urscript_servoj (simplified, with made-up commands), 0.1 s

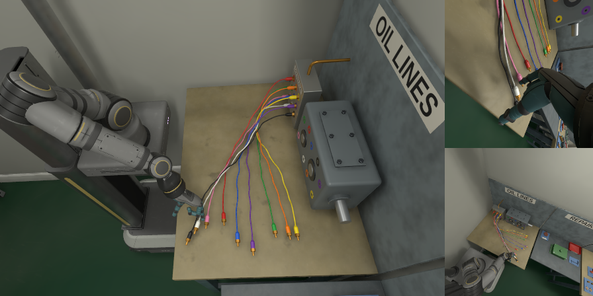R joints 120 33 72 143 67 -26 -137, 278 -266 33, -25 -40 -88, 97 -12 -22, 54, tips 13 -6 105, 13 84 105, 5 36 62. Torso joints 570. Base. Camera 431 -516 810, -5 54 -84, 100 -1 -7
servoj([2.0899, 0.5830, 1.2557, 2.4943, 1.1641, -0.4495, -2.3847])
rq_move(85)
set_thumb([0.013, -0.006, 0.105])
set_index([0.013, 0.084, 0.105])
set_middle([0.005, 0.036, 0.062])
set_torso([0.570])
set_base([0.000, 0.000, 0.0000])

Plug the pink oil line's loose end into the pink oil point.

servoj([2.0477, 0.6379, 1.2116, 2.4850, 1.1011, -0.4898, -2.3513])
rq_move(86)
set_thumb([0.013, -0.005, 0.105])
set_middle([0.005, 0.036, 0.061])
set_base([0.000, 0.000, -0.0002])
